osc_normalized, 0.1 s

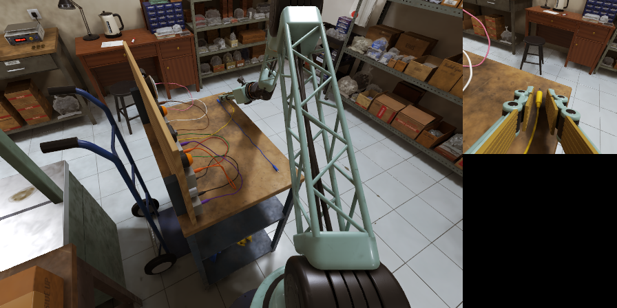R 1091 -312 876, 82 27 -51, 31 -95 0, 24. Camera 51 173 1585, 61 -31 -73, -46 -89 0

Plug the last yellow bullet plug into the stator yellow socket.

[0.000, 0.001, 0.000, 0.004, -0.005, 0.004, 0.73]
